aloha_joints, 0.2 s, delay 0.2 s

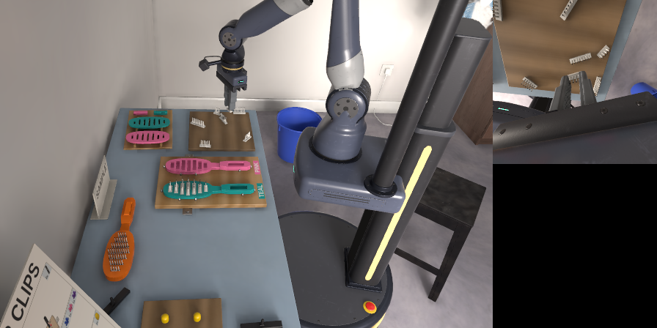R joints 10 22 107 0 51 -48, 404 -61 78, 0 -1 -100, 63 -78 1, 16. Torso joints 432. Base. Camera 237 1003 717, 7 -77 -63, -99 -15 8
[0.171, 0.379, 1.875, -0.006, 0.884, -0.845, 0.14, 0.432, 0.000, 0.000, 0.000]

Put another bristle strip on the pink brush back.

[-0.125, 0.466, 1.736, -0.002, 0.939, -0.373, 0.00, 0.432, 0.000, 0.000, 0.000]
